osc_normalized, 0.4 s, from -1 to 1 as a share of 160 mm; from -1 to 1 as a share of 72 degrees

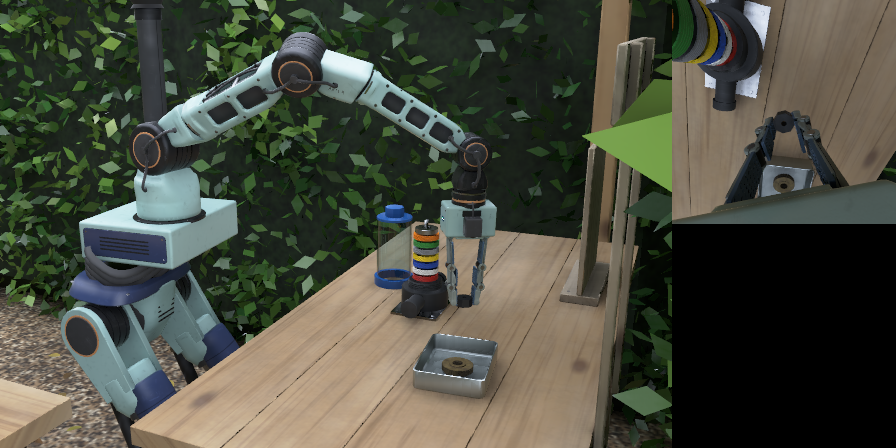R 637 89 836, -1 0 -100, 92 40 -1, 30. Base. Camera 877 -1241 1344, -34 90 -26, 93 35 -1

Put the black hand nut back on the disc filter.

[-0.084, 0.088, 0.547, 0.009, 0.004, 0.463, 1.00, 0.000, 0.000, 0.000]
